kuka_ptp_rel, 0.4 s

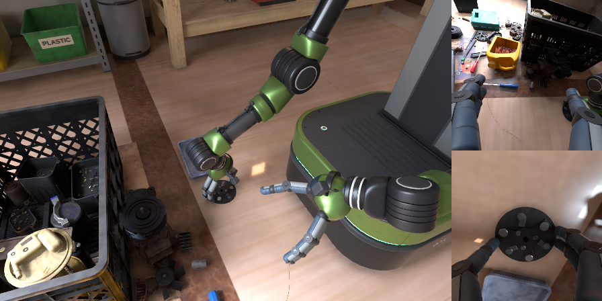R joints -4 19 44 -11 -101 -16, 458 -218 18, 0 0 -100, 93 36 0, 89, tips 0 -54 145, 12 52 147, -12 52 147. L joints 3 -25 124 63 -66 51, 465 118 312, 79 -21 -58, -14 -98 15, 126, tips 0 75 145, 12 -74 147, -12 -74 147. Torso joints 32. Camera 690 374 831, -28 -66 -70, -92 39 -1

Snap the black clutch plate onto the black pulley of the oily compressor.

R: PTP_REL {A1 -0.01, A2 -0.37, A3 1.06, A4 -0.03, A5 -0.66, A6 -0.12}
R: GRIP(84.8)
R: SET_thumb({thumb_x 0.0, thumb_y 4.2, thumb_z -0.2})
R: SET_index({index_x 0.0, index_y -2.1, index_z 0.1})
R: SET_middle({middle_x 0.0, middle_y -2.2, middle_z 0.1})
